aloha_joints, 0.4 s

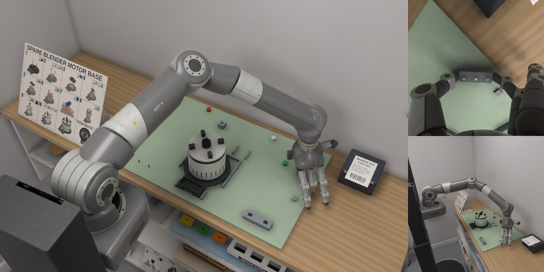R joints 5 79 -56 75 52 66 53, 600 -407 39, 5 -7 -100, -80 -60 0, 69, tips 0 -47 175, 30 114 166, 0 45 177, -30 116 164. Torso joints 933. Base. Camera -338 -505 1197, 61 31 -73, 43 -90 -2
[0.090, 1.375, -0.974, 1.317, 0.904, 1.154, 0.925, 0.45, 0.000, -0.047, 0.175, 0.030, 0.114, 0.166, 0.000, 0.045, 0.177, -0.030, 0.116, 0.164, 0.933, 0.000, 0.000, 0.000]

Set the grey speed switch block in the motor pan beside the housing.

[0.088, 1.371, -0.975, 1.320, 0.900, 1.156, 0.924, 0.36, 0.000, -0.035, 0.173, 0.030, 0.103, 0.173, 0.000, 0.027, 0.173, -0.030, 0.103, 0.172, 0.933, 0.000, 0.000, 0.000]
